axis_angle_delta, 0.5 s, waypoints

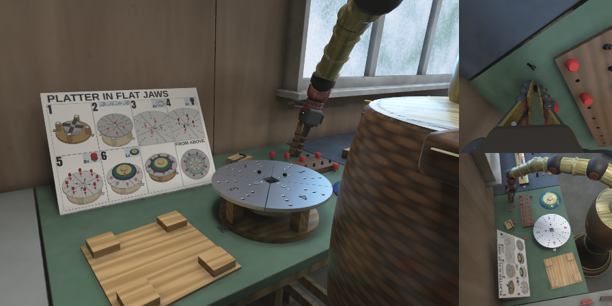R 789 -323 843, 18 15 -97, -92 37 -11, 9. Camera -98 412 1202, 85 -43 -32, -44 -90 3

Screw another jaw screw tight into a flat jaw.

position: -2.2 -0.2 9.6; rotation: -0.32 -0.06 0.94 5.3; gripper: 0.9
